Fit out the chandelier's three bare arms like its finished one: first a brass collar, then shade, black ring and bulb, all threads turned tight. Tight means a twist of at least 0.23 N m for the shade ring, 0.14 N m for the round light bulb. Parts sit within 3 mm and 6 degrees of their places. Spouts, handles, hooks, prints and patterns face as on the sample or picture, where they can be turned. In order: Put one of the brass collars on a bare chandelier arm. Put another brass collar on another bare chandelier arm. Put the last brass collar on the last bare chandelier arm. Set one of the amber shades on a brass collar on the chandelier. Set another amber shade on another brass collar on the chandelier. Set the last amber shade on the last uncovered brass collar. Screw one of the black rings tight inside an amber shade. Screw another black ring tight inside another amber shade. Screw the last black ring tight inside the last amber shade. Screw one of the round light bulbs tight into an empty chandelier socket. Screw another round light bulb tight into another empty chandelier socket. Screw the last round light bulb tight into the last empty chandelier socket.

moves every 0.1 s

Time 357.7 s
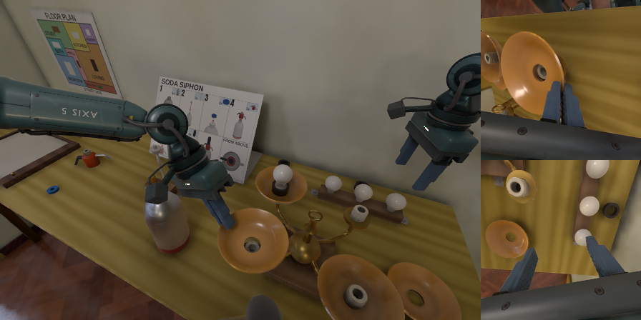C539 R592583337500600500511500599070e622520268 L494591311543585472431552551004e403523302

L500512500
L500514500
L500515499
L500513499
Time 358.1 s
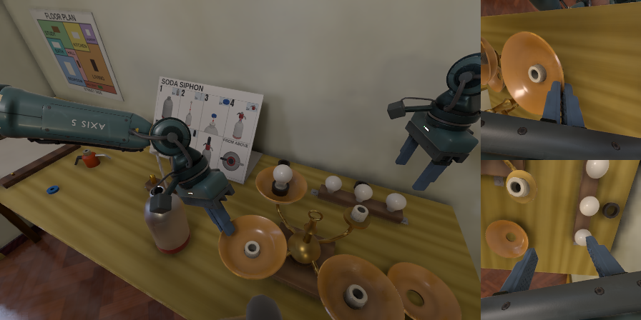C539 R592583337500600500511500599070e622520268 L494597311543586472431552551004e404525303

L500507500
L500502500
hold
hold
L500501500500500500520
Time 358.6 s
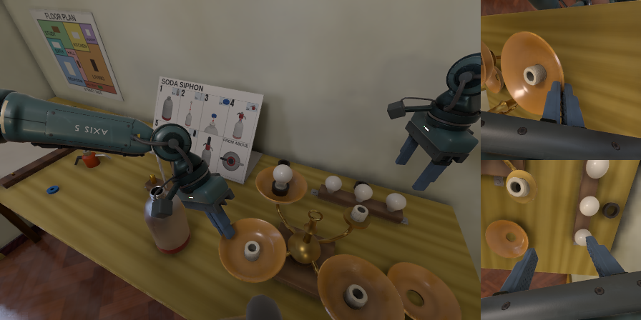C539 R592583337500600501511499599070e622520268 L494599311544585472432552551004e404526304

hold
hold
hold
hold
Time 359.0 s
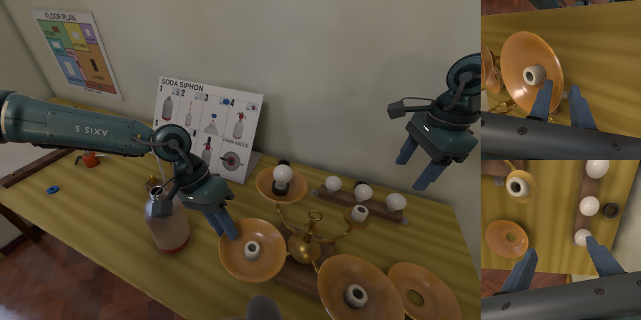C539 R592583337500600500511500599070e622520268 L494599311544585472432552551024e404526304

hold
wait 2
R502507495497502501460 L497493503
R504516488493504502500 L492484505
R508529477487506504500 L486473505501500501500e490486489
